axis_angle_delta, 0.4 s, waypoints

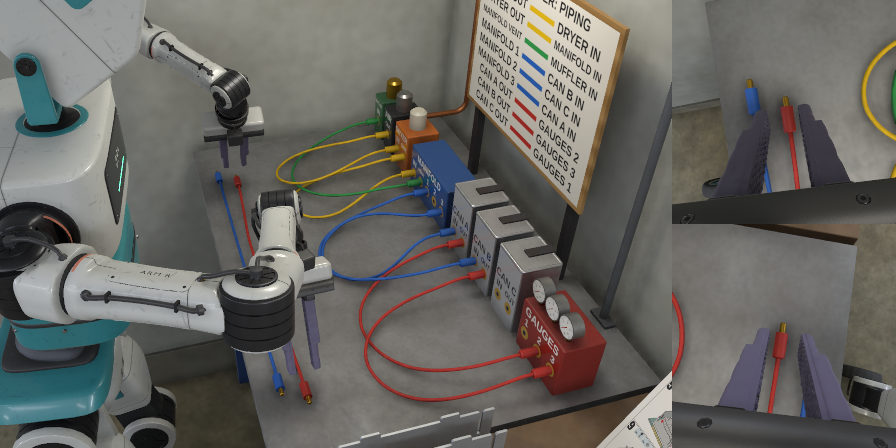R 399 -187 923, 6 -42 -91, -99 -14 0, 29. L 322 449 924, -3 42 -91, 100 7 0, 29. Base. Camera 324 -976 1815, 13 78 -61, 99 -16 0

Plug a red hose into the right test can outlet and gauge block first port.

right position: 0.2 0.2 -0.1; rotation: -0.52 0.84 -0.14 0.2
left position: 0.2 0.2 -0.2; rotation: -0.61 0.79 -0.07 0.2
base: -0.1 0.1 -0.1
